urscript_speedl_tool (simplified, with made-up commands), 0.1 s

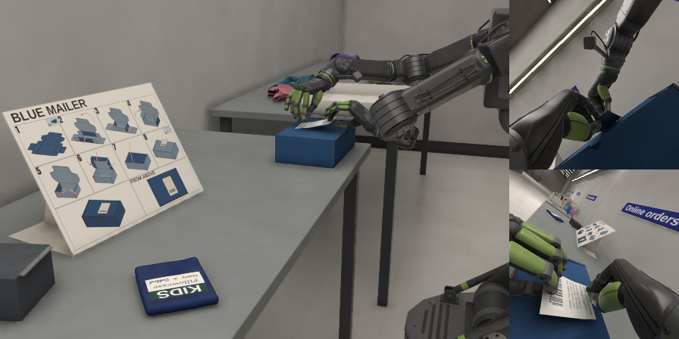R 144 353 1669, -31 90 -29, -67 -43 -60, 0, tips 14 42 122, 22 50 126, 4 50 125, -13 51 122, -27 83 109. L 228 358 1636, -86 37 35, 32 92 -21, 0, tips 17 -43 123, 22 -56 122, 4 -54 119, -12 -71 122, -27 -73 109. Base. Camera 466, 0 30 95, 100 1 0

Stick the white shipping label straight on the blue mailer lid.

right: speedl(in_tool([0.005, -0.013, 0.022, 0.00, 0.00, 0.00]), a=5)
right: rq_move(255)
right: set_thumb([0.000, 0.000, 0.000])
right: set_index([0.000, 0.000, 0.000])
right: set_middle([0.000, 0.000, 0.000])
right: set_ring([0.000, 0.000, 0.000])
right: set_little([0.000, 0.000, 0.000])
left: speedl(in_tool([0.000, 0.000, 0.000, 0.00, 0.00, 0.00]), a=5)
left: rq_move(255)
left: set_thumb([0.000, 0.000, 0.000])
left: set_index([0.000, 0.000, 0.000])
left: set_middle([0.000, 0.000, 0.000])
left: set_ring([0.000, 0.000, 0.000])
left: set_little([0.000, 0.000, 0.000])
set_base([0.000, 0.000, 0.00])
